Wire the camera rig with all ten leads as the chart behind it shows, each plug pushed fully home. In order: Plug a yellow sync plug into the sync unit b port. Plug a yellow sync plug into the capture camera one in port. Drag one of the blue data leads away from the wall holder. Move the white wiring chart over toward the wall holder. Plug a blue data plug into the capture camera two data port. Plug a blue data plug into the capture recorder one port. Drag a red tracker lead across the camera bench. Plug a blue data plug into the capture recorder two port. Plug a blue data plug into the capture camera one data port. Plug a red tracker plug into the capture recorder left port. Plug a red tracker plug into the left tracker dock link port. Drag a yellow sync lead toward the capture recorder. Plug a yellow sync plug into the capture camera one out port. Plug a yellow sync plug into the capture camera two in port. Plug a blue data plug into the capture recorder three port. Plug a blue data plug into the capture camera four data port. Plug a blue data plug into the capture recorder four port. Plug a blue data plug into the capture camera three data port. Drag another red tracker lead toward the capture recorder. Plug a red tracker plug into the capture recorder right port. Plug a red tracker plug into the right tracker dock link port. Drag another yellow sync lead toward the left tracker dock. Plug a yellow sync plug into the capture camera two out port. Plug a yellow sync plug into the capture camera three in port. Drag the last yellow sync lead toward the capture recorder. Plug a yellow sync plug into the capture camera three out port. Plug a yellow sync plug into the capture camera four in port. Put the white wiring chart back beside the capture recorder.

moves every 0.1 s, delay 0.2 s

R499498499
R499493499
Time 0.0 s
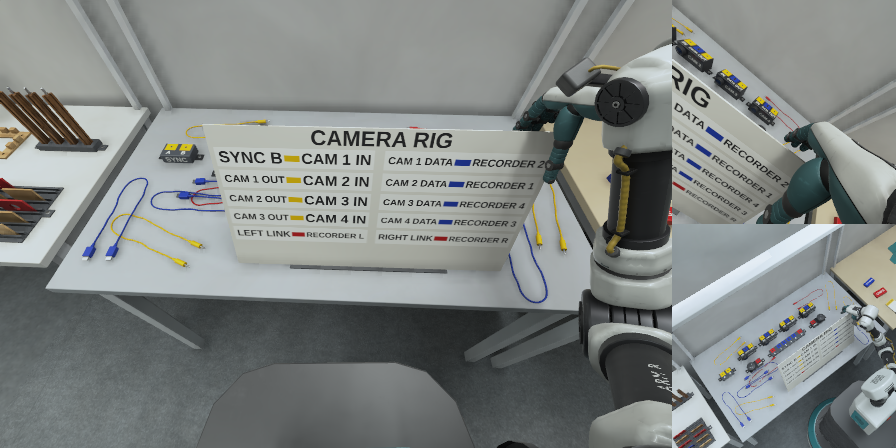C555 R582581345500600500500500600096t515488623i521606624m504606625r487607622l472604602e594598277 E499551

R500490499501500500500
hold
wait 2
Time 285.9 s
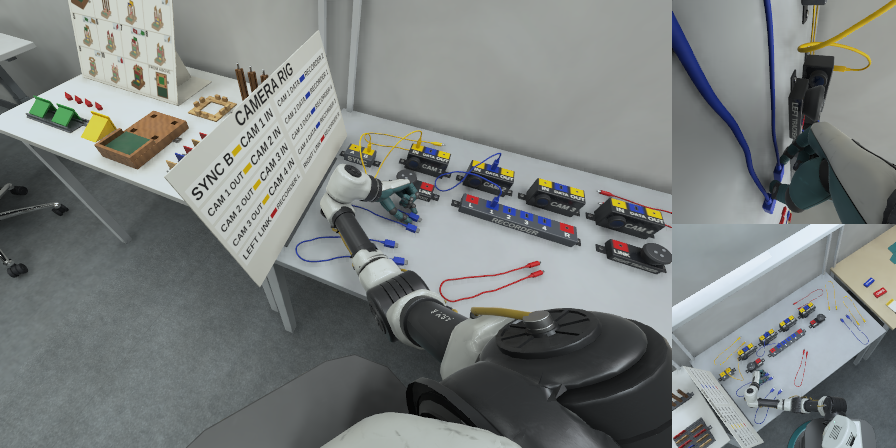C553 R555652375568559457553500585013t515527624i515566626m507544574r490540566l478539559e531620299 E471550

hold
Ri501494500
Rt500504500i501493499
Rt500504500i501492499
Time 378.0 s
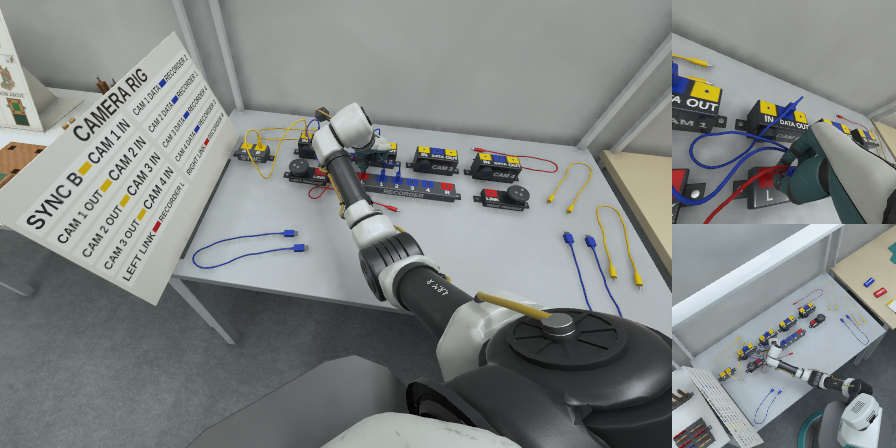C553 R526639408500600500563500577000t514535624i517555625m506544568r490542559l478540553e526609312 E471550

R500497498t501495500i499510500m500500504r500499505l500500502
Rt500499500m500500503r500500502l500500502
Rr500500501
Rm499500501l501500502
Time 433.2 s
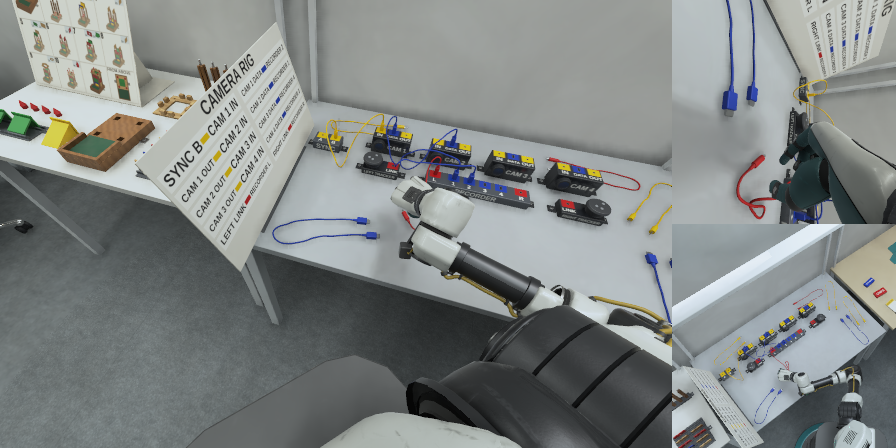C553 R552639369543581540432500573013t515527625i515566626m507544575r490540566l479539560e601599273 E471550

hold
hold
R494498498500494500500
R488497497498487499500
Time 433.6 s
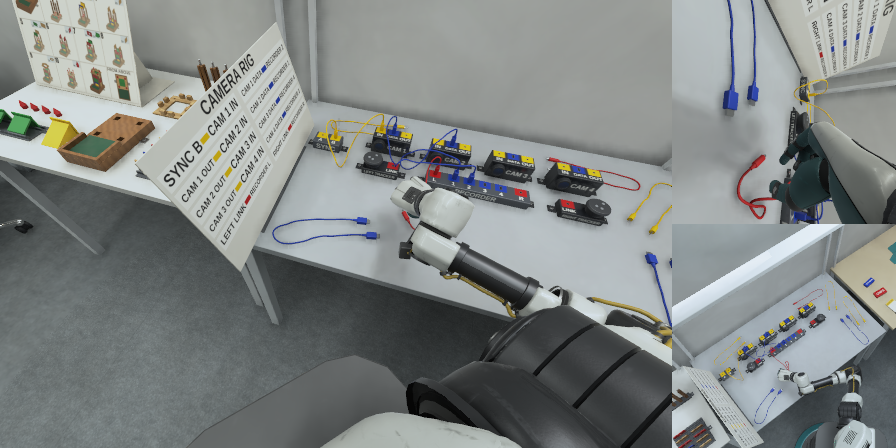C553 R552639369543581540432500574013t515527625i515566626m507544575r490540566l479539560e601600273 E471550

R481497495497479499500
R476497495496473498500
R473497494495468498500
R471496494494465498500
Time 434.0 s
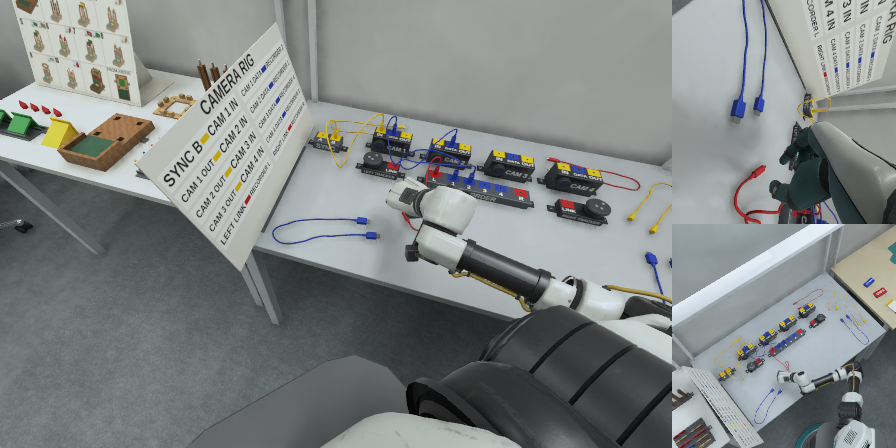C553 R546638368534582546417504555013t515527625i515566626m507544575r490540566l479539560e606590277 E471550

R472496495494467498500
R475496496495471499500
R477497496496475499500
R481497497497478499500
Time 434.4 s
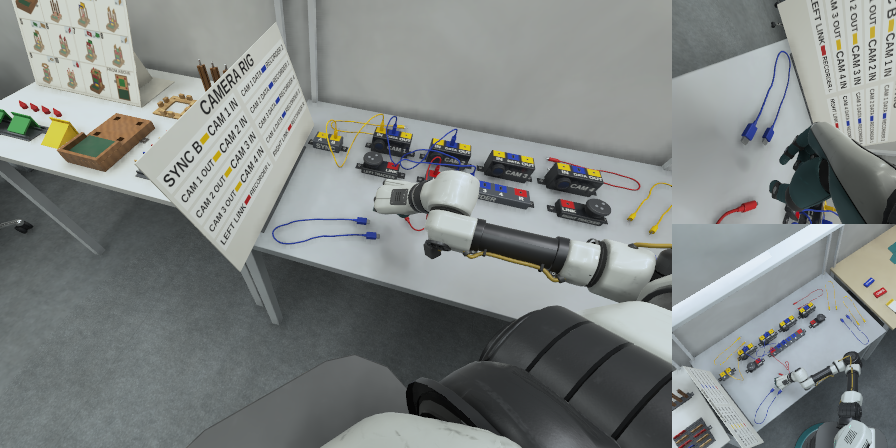C553 R535638366515585551402509515013t515527625i515566626m507544575r490540566l479539560e608579285 E471550

R484497497497482499500
R488497498498486500500
R493498498498492500500
hold
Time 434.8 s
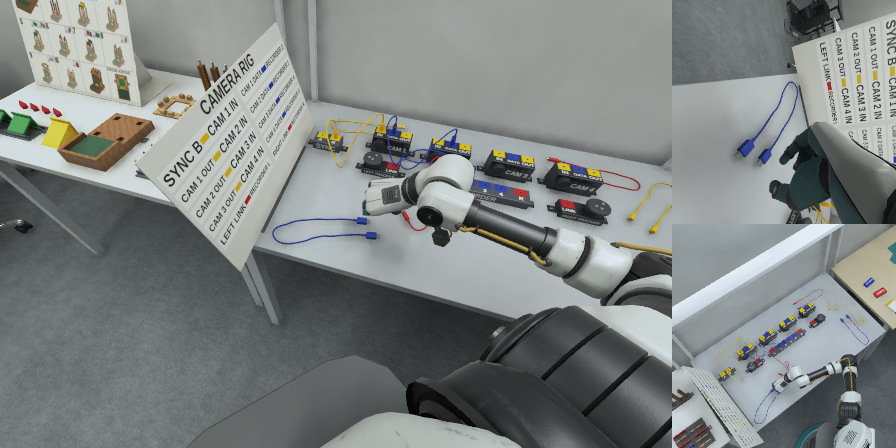C553 R529637365504586550401510490013t515527625i515566626m507544575r490540566l479539560e604586287 E471550

hold
R499499499
hold
hold
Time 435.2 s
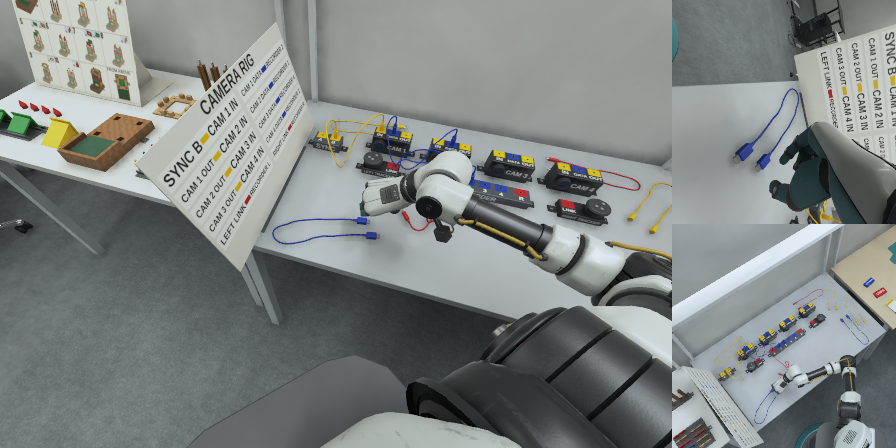C553 R528637365502587550401510487013t515527625i515566626m507544575r490540566l479539560e604587287 E471550

B501496496
B503486486
B505473472
B507462461
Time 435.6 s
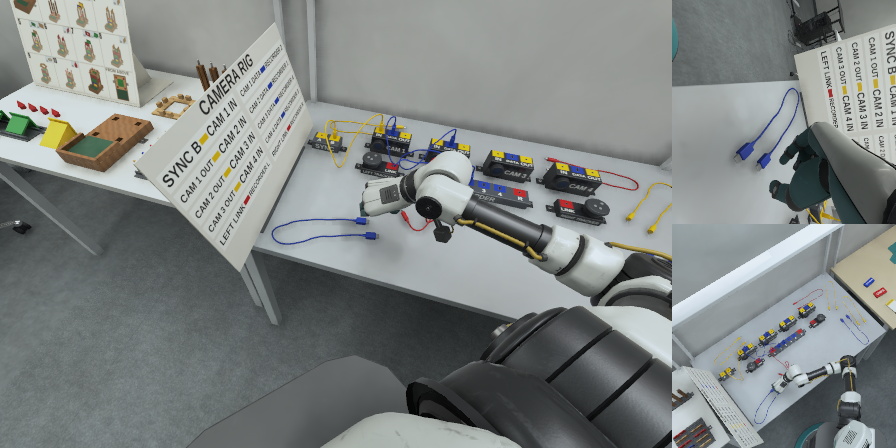C553 R529637365502587550401510487013t515527625i515566626m507544575r490540566l479539560e605587288 E471550

B507458457
B507462461
B505474473
hold
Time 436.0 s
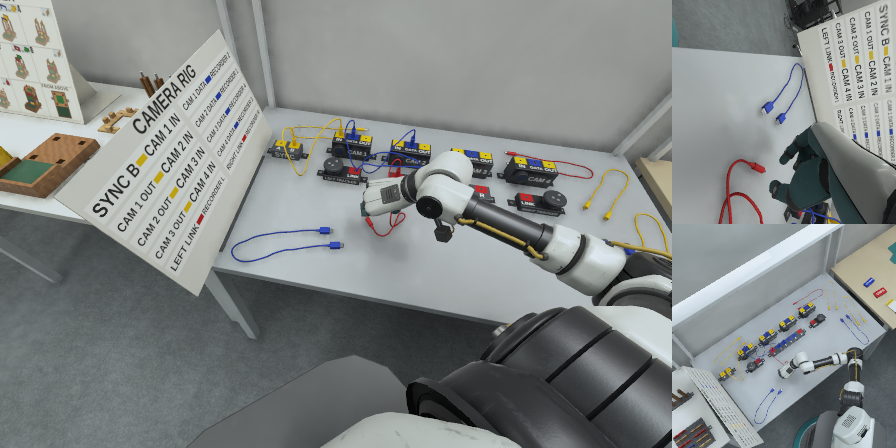C553 R528638365502587549401509487013t515527625i515566626m507544575r490540566l479539560e603586286 E471550

hold
hold
hold
hold
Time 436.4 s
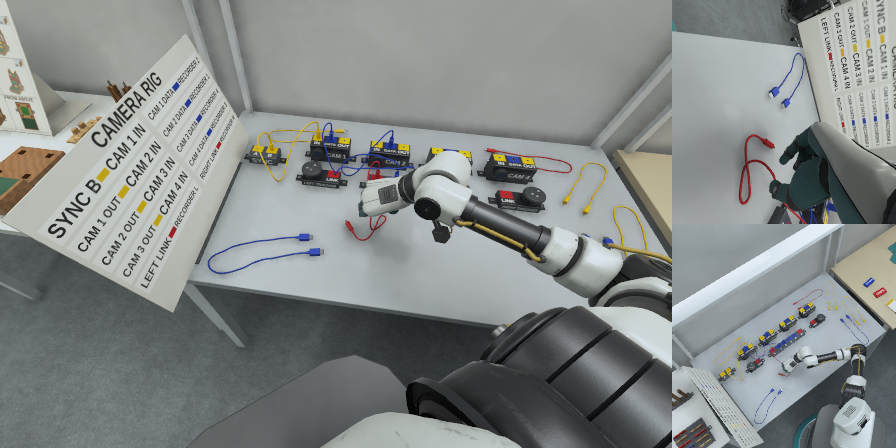C553 R528636365502587550401510487013t515527625i515566626m507544575r490540566l479539560e604588287 E471550

hold
hold
hold
hold
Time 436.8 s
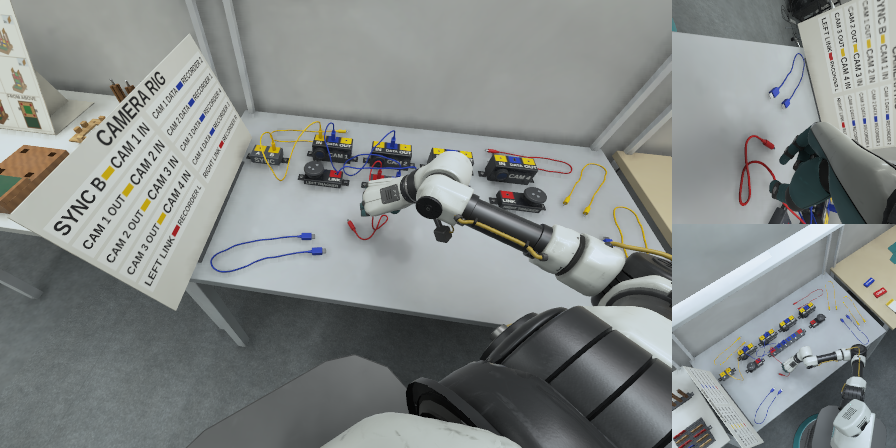C553 R528637365502587549401509487013t515527625i515566626m507544575r490540566l479539560e603587287 E471550

hold
hold
R493500498501495502500
R486501497503490504500
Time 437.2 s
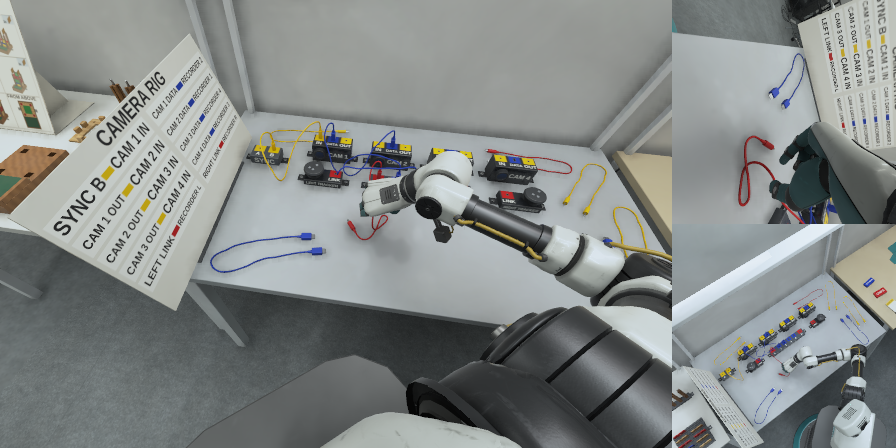C553 R528637365502587550401510487013t515527625i515566626m507544575r490540566l479539560e604587287 E471550

R478503495505484507500
R475504495505481508500
R477503495505482507500
R481501496504486505500
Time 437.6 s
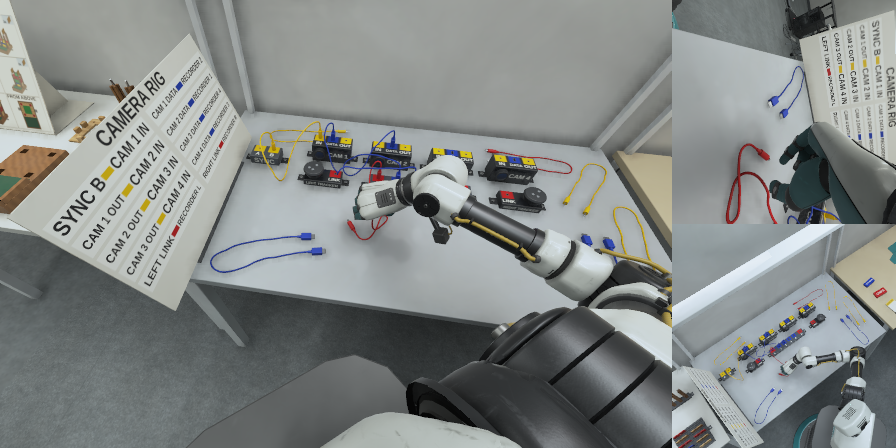C553 R521638364486584553405503470013t515527625i515566626m507544575r490540566l479539560e600593286 E471550

R489500497502492503500
hold
hold
hold
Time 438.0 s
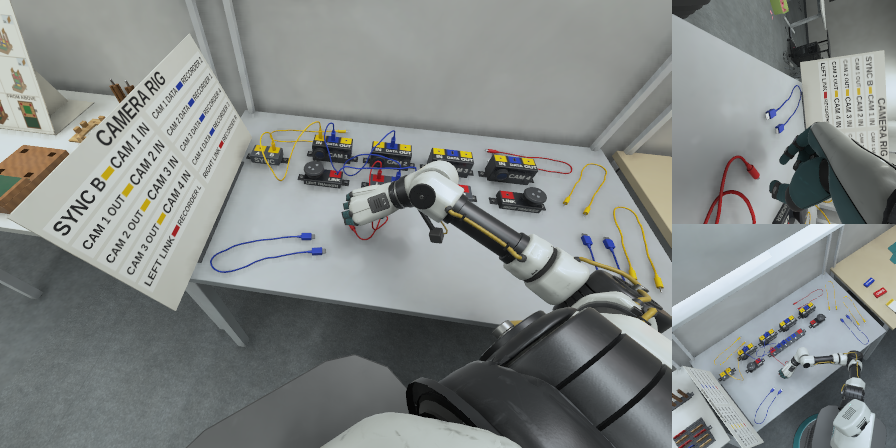C553 R516639363475581553409500458013t515527625i515566626m507544575r490540566l479539560e597598287 E471550

R499504500506500503500
R499510500511500505500
R500515500514501506500
R499514500514501507500
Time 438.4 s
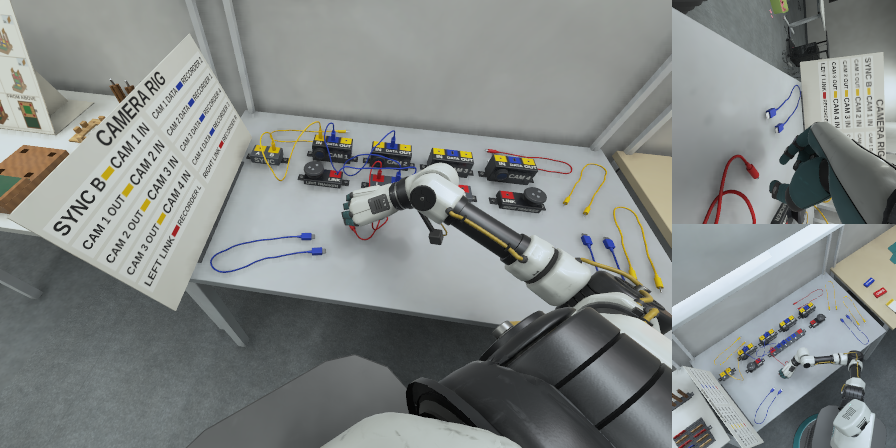C553 R516641363473577558409500458013t515527625i515566626m507544575r490540566l479539560e598598284 E471550

R499515501515501507500
R499514501514500506500
R499515500509500504500
R499515499
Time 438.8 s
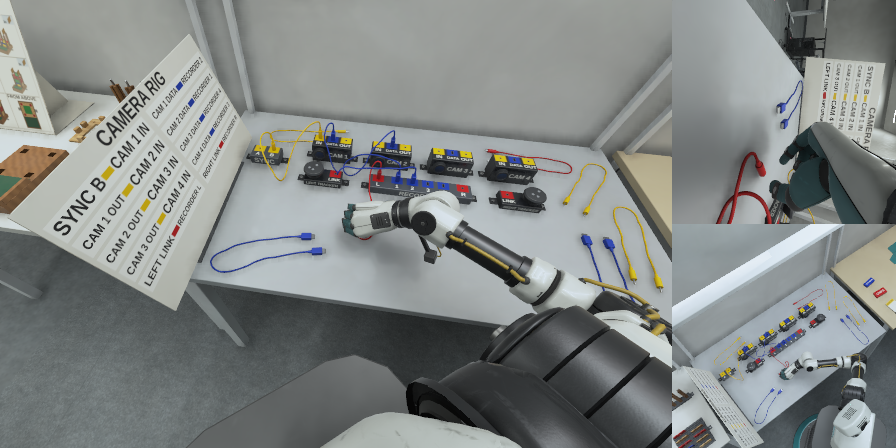C553 R516646365468562572409500459013t515527625i515566626m507544575r490540566l479539560e598601278 E471550

R499514499
R499511499
hold
hold
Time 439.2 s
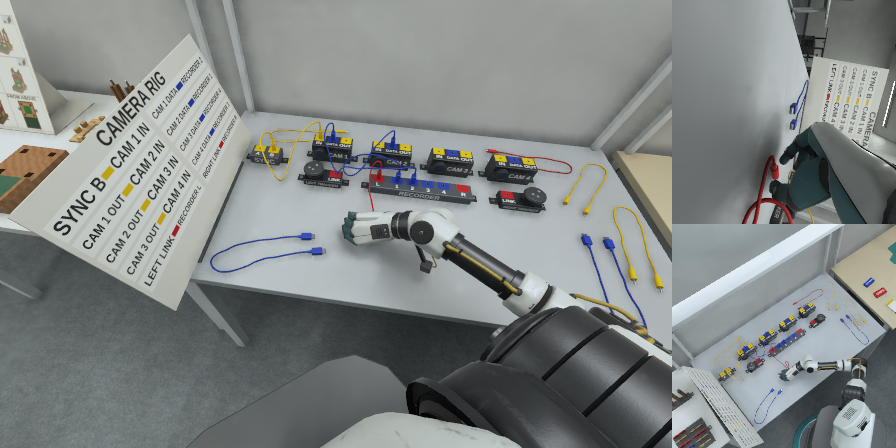C553 R516652365466559574409500459013t515527625i515566626m507544575r490540566l479539560e596605275 E471550

R499499500
hold
Rt501500500
hold
Rt501506500i501495500
hold
Rt501506500i501494500
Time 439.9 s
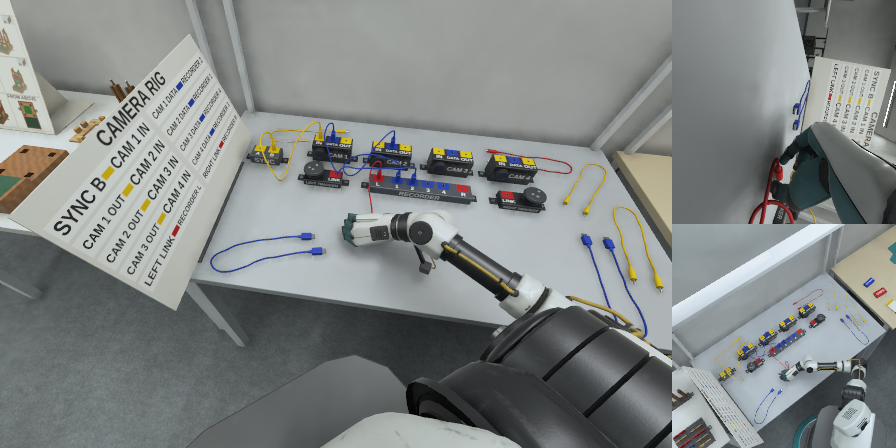C553 R516652365466559574409500459013t514527625i515566626m507544575r490540566l479539560e595606275 E471550

Rt500505500i500493500
Rt500505500i500493500
Rt500505500i501492500
Rt500501499i501493499
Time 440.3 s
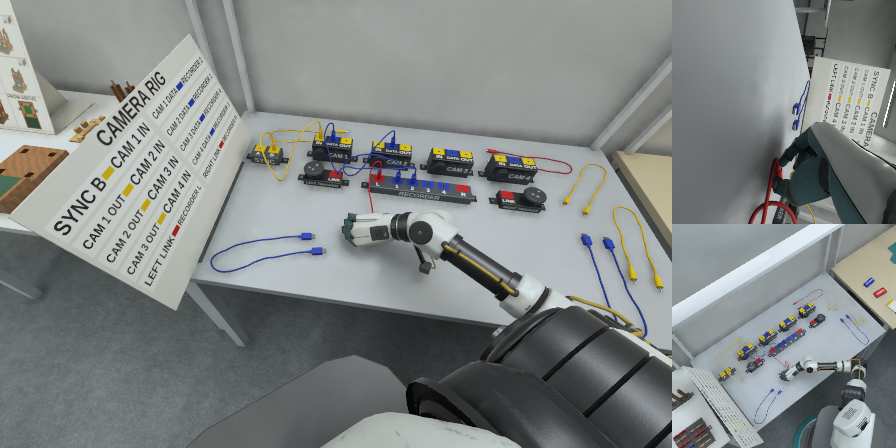C553 R516652365466559574409500459003t515534625i515561626m507544575r490540566l479539560e595606275 E471550

Rt501507497i502490496m500500499r500500499l500500499
Rt502514495i503484494m500500497r500500497l500500497
Rt502520493i503481492l501500497
Rt502518494m500500497r500500497
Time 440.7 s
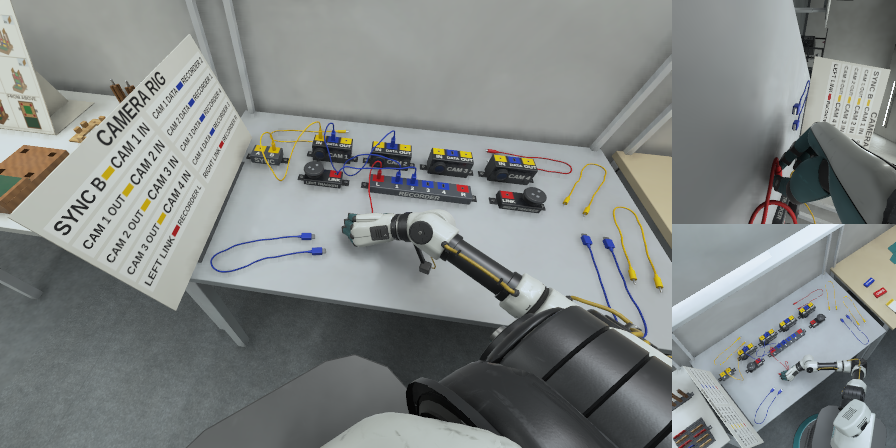C553 R516652365466559574409500459001t515535625i516558627m507544575r490540566l479539559e595606275 E471550

Rm500500497r500500497l501501497
Rm500500497
Rm500500497r500500497l500500498
Rm500500497r500501497l500500498
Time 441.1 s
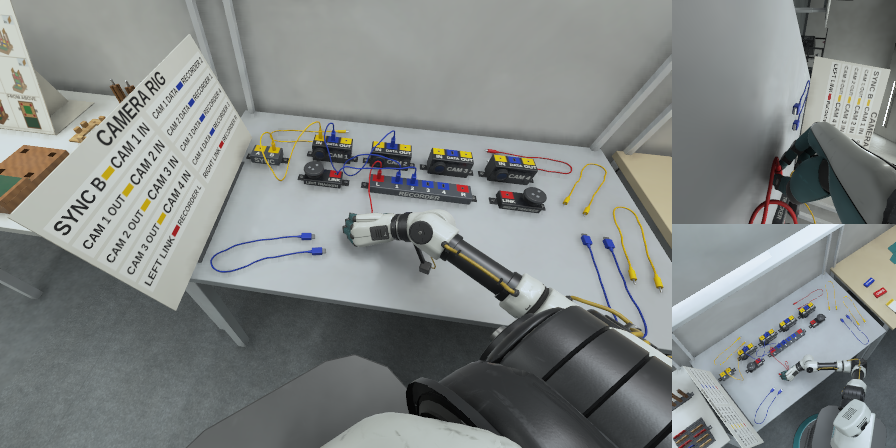C553 R516652365466559574409500459000t515536624i516557626m507544570r490540561l479540555e595606275 E471550

hold
R499499499m500500497r500501498l500501498
R499496500
R499493500m500500497r500501498
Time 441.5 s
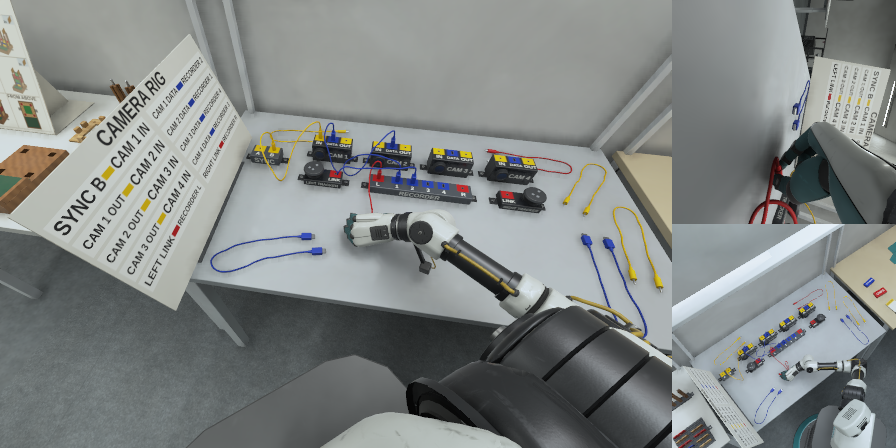C553 R516652365466559574409500459000t515536624i516557626m507544566r490541558l479540553e595606275 E471550

R499490500t502515495i503484494m500501498l500501499
R499487499t502510497i502489496m500501498
R499484499t501508498i501491497r499501499
R499485499
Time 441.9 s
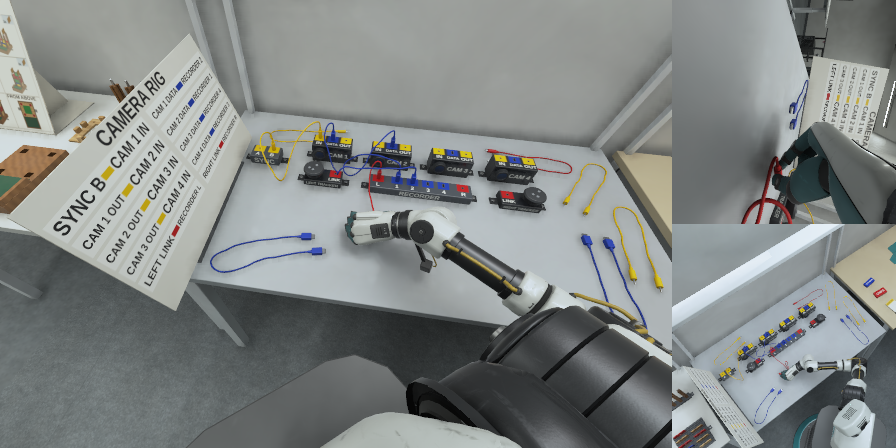C553 R516650365466559574409500459000t515536624i516557626m507545563r490542556l478541551e596604276 E471550

Rt501509497r500501500
Rm500500501
hold
hold
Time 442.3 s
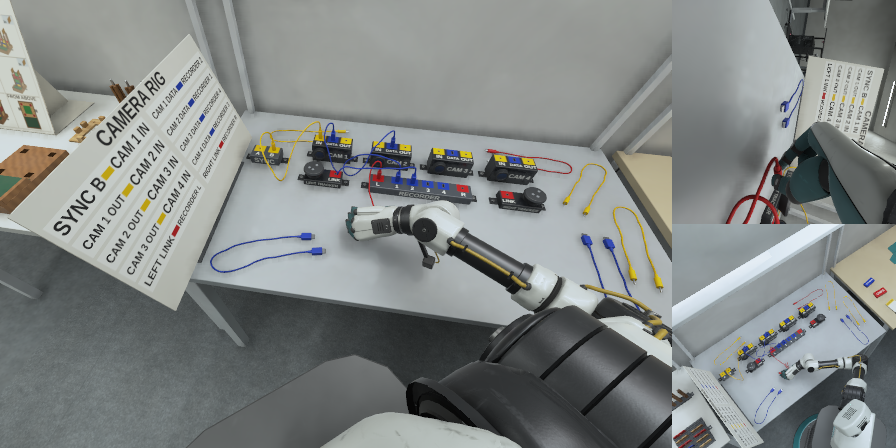C553 R516646365467559574409500459001t515536624i516557626m507545563r490543556l478542551e599600277 E471550

R498492501497503501500
R497485503493506503500
R495479506488510505500
R495478508483513507500
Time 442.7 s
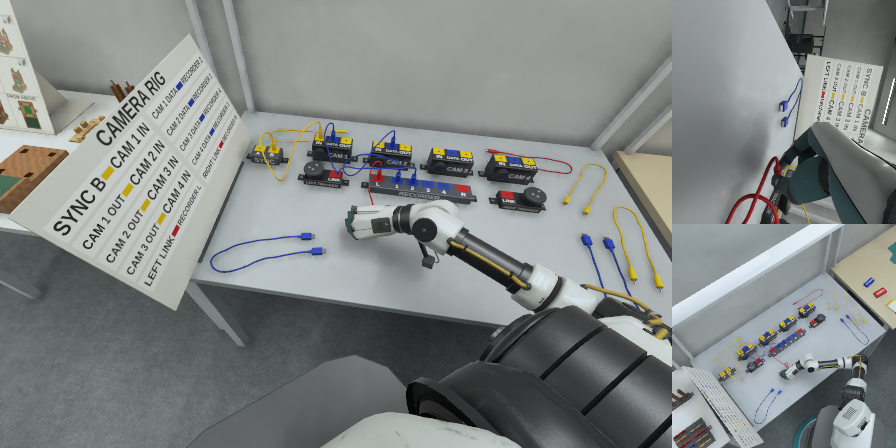C553 R515644365468561572408497462001t515536624i516557626m507545564r490543556l478542551e599599278 E471550

R493477511479517508500
R493477513476519510500
R492479514474521510500
R493480514473521511500
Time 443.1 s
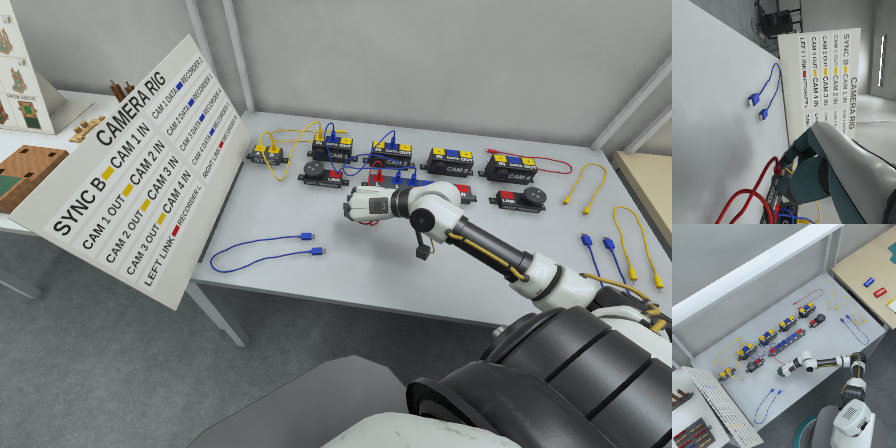C553 R514636369474575561403480484001t515536624i516557626m507545564r490543556l478542551e597600282 E471550

R492483515474522511500
R493486517474522511500
R492490518474521510500
R491493520474521510500
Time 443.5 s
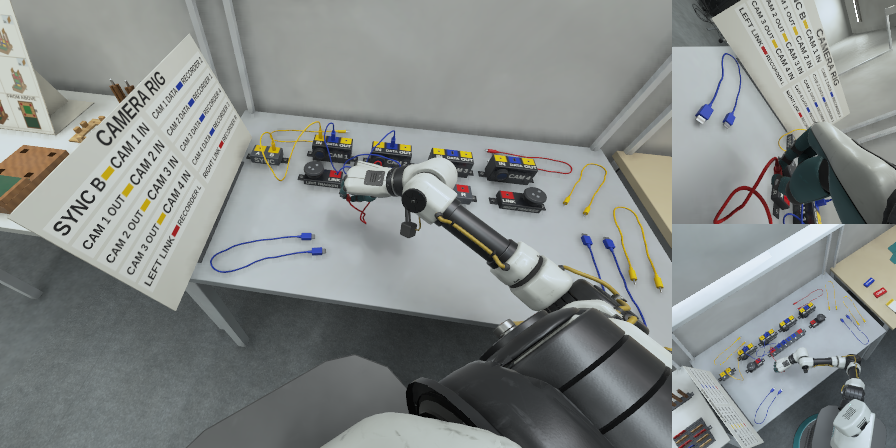C553 R512631374476589539408466521001t515536624i516557626m507545564r490543556l478542551e590605287 E471550

R491496521474521510500
R491498522474521511500
R491500521474521511500t500509497
R492502521475521510500
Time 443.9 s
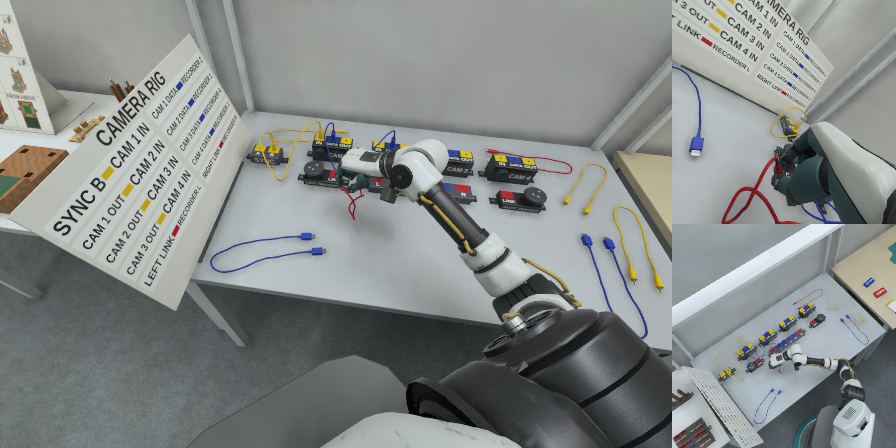C553 R508630381470594513424468557001t515536624i516557626m507545564r490543556l478542551e578611293 E471550

R492504521475521510500
R493505522475521510500
R495508529475520510500
R498509538478518509500t501511497i502489496
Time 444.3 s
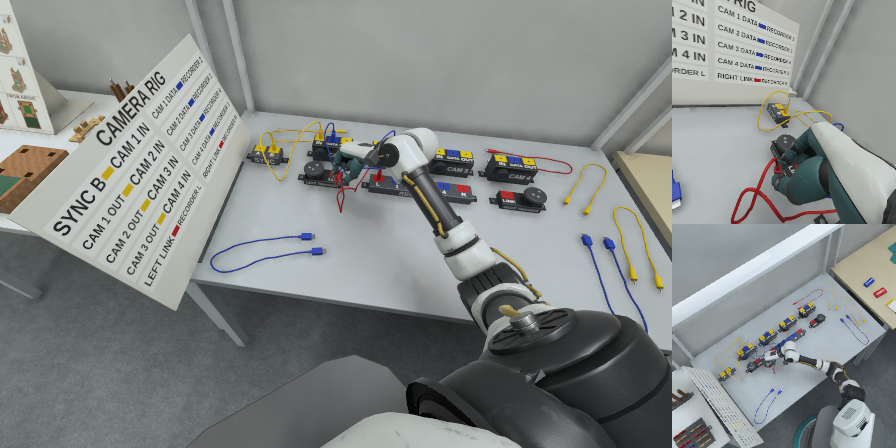C553 R505632389457590491447483583001t515536624i516557626m507545564r490543556l478542551e566613300 E471550

R501508545485512506500t501513496i502487495m500500499
R503505545493507503500t501515495i502486495
R504501537t501516494i503485494
R504500525t501518494i503483494
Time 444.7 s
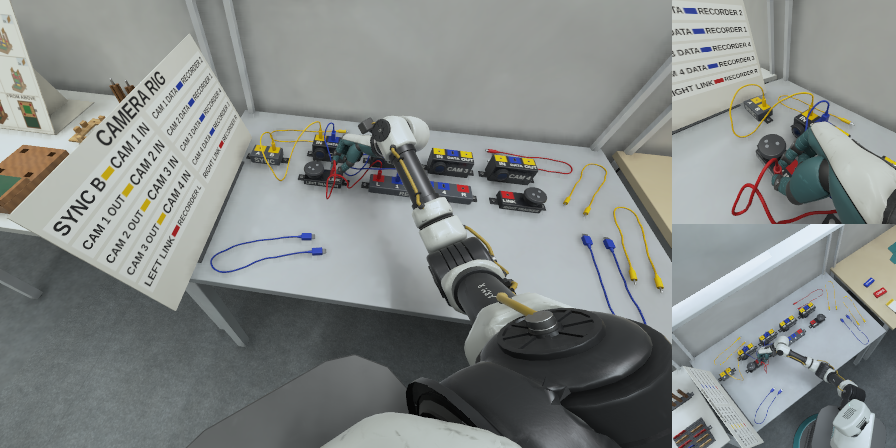C553 R505635404446582480464499593000t515536624i516557626m507545563r490543556l478542551e553607313 E471550

R503499512501500499500i503482493
Rt502518494
R500498499t501513496i502487495r499501499
Rt501508497i502491497
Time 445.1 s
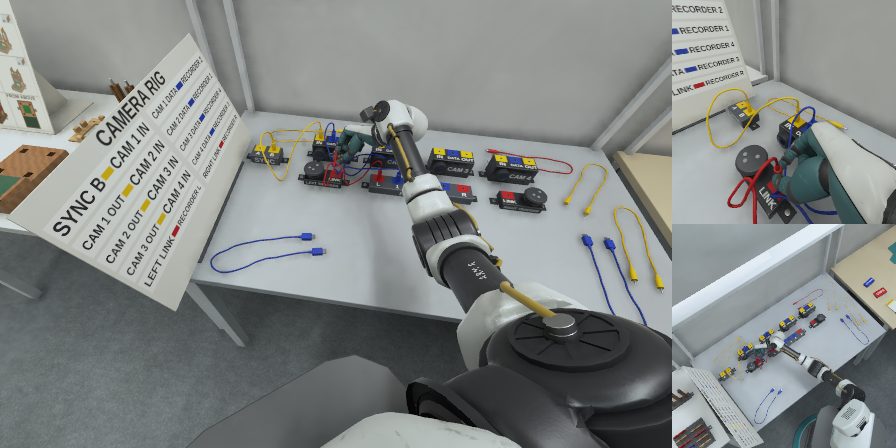C553 R506636411446582480464499593000t515536624i516557626m507545563r490543556l478542551e548601318 E471550

hold
Rr500499500
Ri501491497m500500501
R500497498
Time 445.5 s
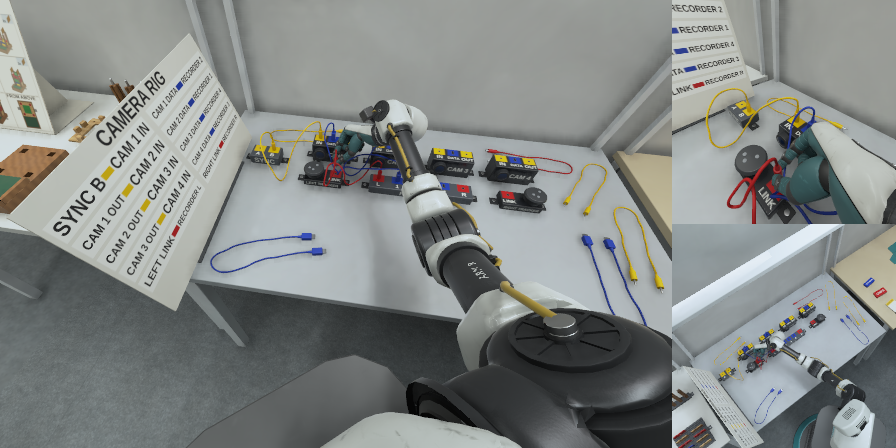C553 R506636412446582481464499593001t515536624i516557626m507545563r490543556l478542551e548601318 E471550

hold
hold
R500498498
hold
hold
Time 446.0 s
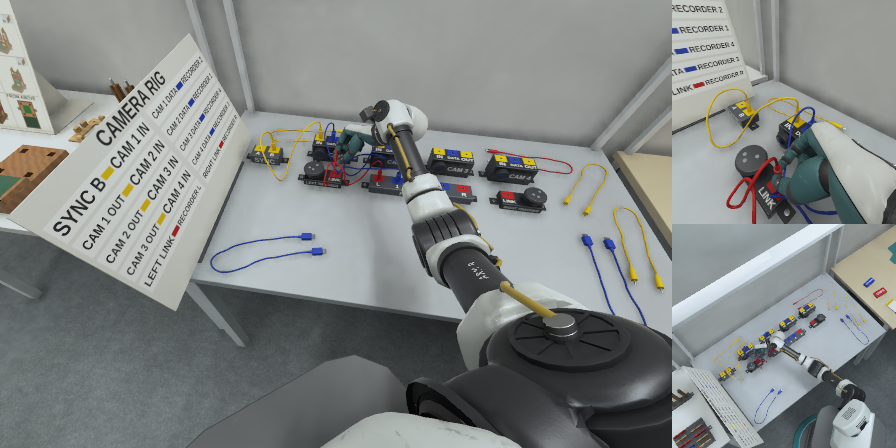C553 R506636411446582481464499593001t515536624i516557626m507545564r490542556l478542551e548601318 E471550

R497499497501500501500
R495501496501500503500
R494504496
R496505497
R497507498
R499508498
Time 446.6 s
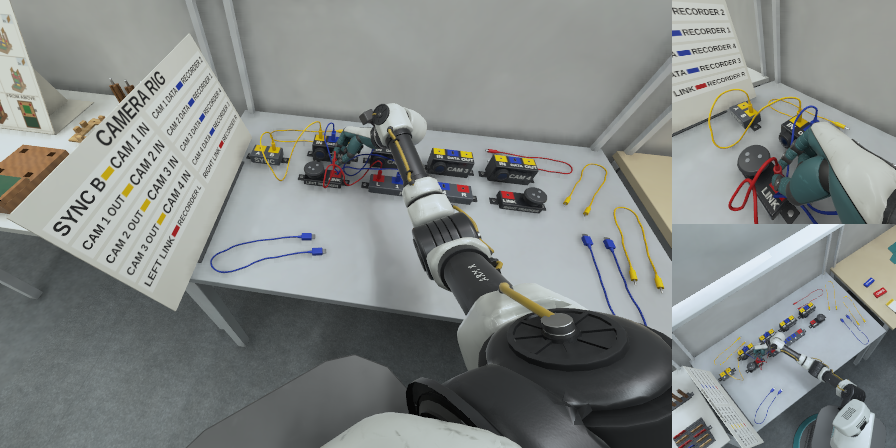C553 R505637411444581481464497593001t515536624i516557626m507545564r490542556l478542551e548603317 E471550

R500506499
R501503499
R502500499
R504499500
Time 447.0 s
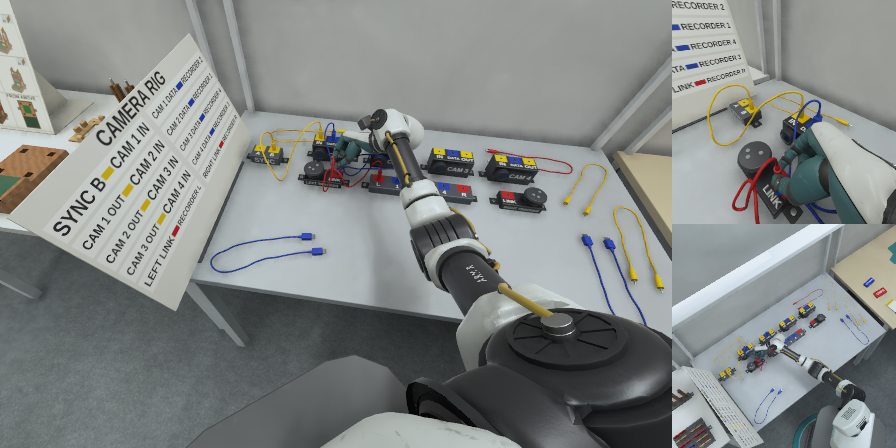C553 R504640411444581481464497593001t515536624i516557626m507545564r490542556l478542551e548603317 E471550

R505497500
R505496500
hold
R501497499
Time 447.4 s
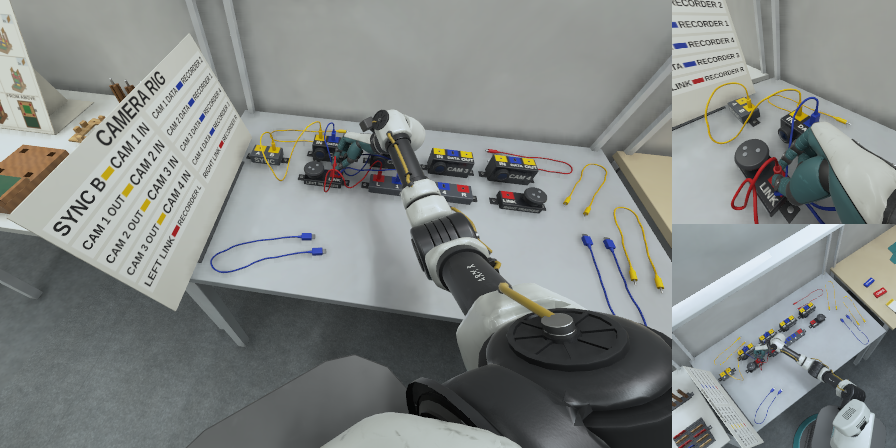C553 R506641411444581481464497593001t515536624i516557626m507545564r490542556l478542551e548602317 E471550

hold
hold
R499497499499500500500
R499498499498499500500
R499501499
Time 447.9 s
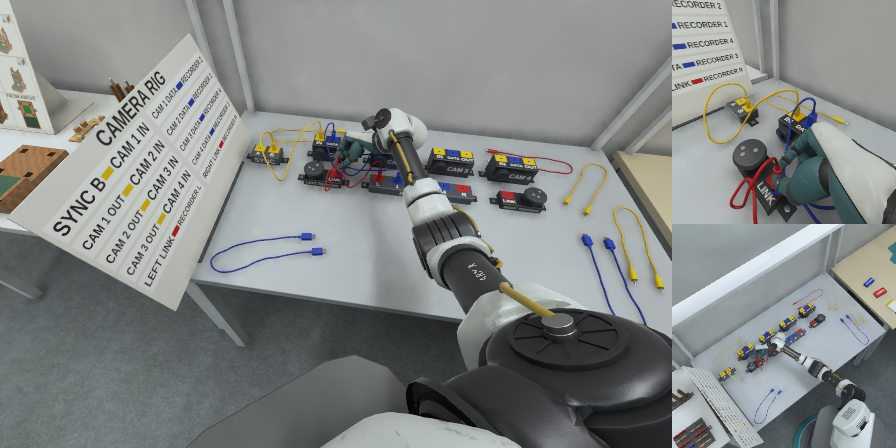C553 R507640411444581481464497593001t515536624i516557626m507545564r490542556l478542551e548602318 E471550

R500504498
R500504498
R500502498
hold
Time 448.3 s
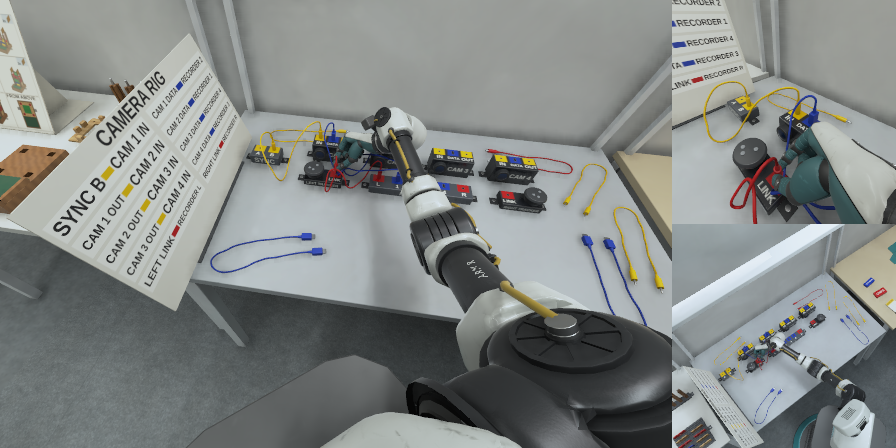C553 R507642411444580479463499593001t515536624i516557626m507545564r490542556l478542551e548601319 E471550

R500500498
hold
hold
Rt501510498i502489497
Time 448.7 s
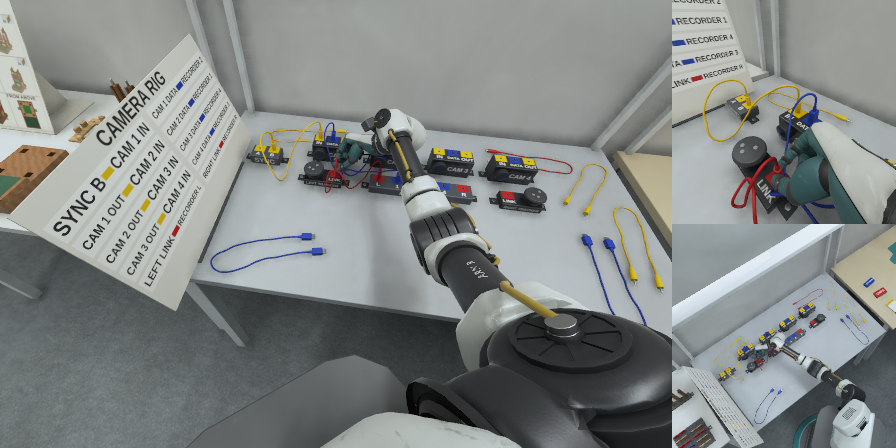C553 R506642411444580479463499593001t515536624i516557626m507545564r490542556l478542551e547601319 E471550

Rt501511497i502488496r500501500
Rt501513496i502486495m500500499
Rt501516495i502484494
R499500498t501518494i503482493
R499503498t501519493i503481492
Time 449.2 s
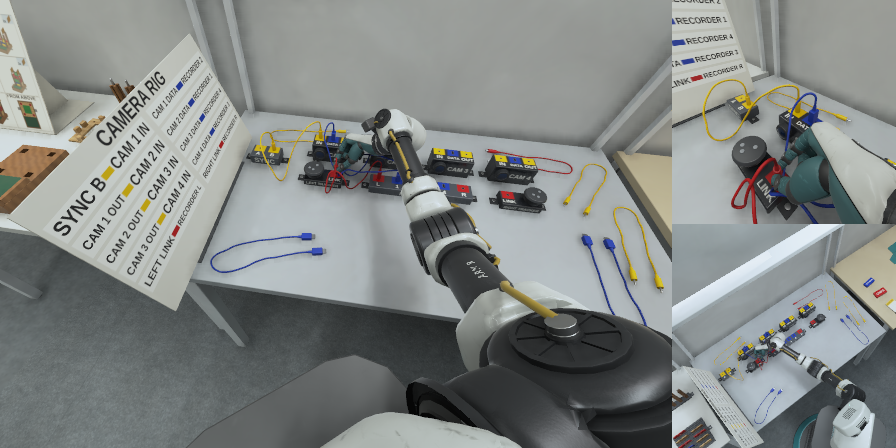C553 R507642411444580479464499593000t516535625i516557626m507545563r490543556l478542551e547601319 E471550

R500505498500502500500
R500506497500506500500
R501506496500510500500
R500505495500514500500
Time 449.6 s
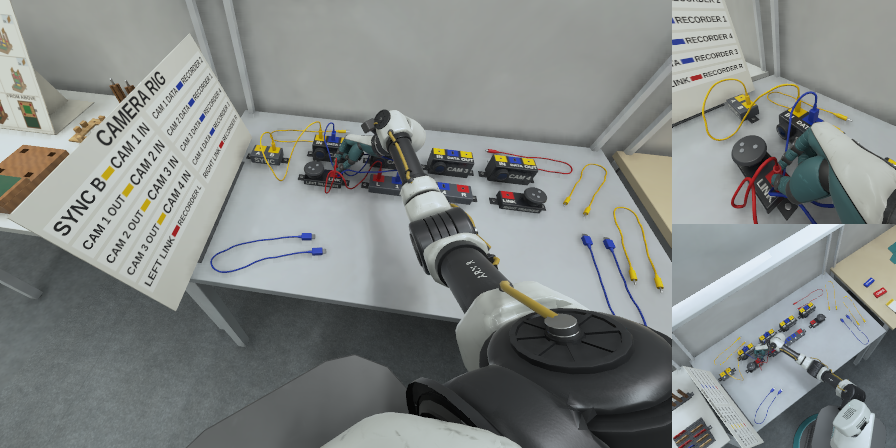C553 R506643412444580480465498594000t516536625i516556626m507545563r490543556l478542551e548602318 E471550

R500504495499515500500
R499504495499514500500
R499504496500511499500
R499503497500506499500
